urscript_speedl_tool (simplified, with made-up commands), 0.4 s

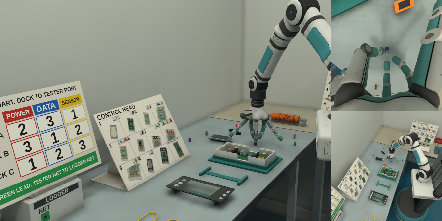R 410 575 1703, 0 100 0, 30 0 95, 28, tips 0 -22 146, 113 -36 129, 13 18 146, -13 18 146, -109 -35 132. Base. Camera 616, -1 25 97, 100 3 0

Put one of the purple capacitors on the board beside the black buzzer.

speedl(in_tool([0.002, -0.003, 0.008, 0.01, 0.00, -0.01]), a=5)
rq_move(216)
set_thumb([0.000, 0.007, -0.002])
set_index([0.000, 0.000, 0.000])
set_middle([-0.004, -0.005, 0.000])
set_ring([0.006, -0.008, 0.001])
set_little([0.000, 0.000, 0.000])
set_base([0.000, 0.000, 0.000])
